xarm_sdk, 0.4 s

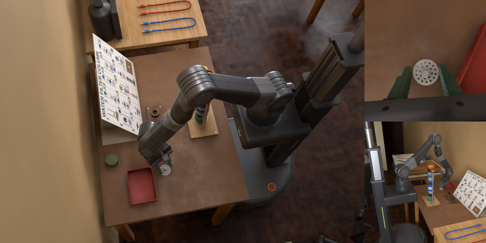R 517 137 38, -21 37 -91, 87 50 0, 44. Base. Camera 579 608 1499, -11 -42 -90, -98 19 3
arm.set_servo_cartesian([517.3, 136.9, 37.5, 179.9, -25.0, 119.7])
arm.set_gripper_position(343)
base.move(0.0, 0.0, 0.0)

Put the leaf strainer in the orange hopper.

arm.set_servo_cartesian([517.3, 137.2, 37.6, 179.9, -24.9, 119.8])
arm.set_gripper_position(0)
base.move(-0.2, 0.1, 0.0)
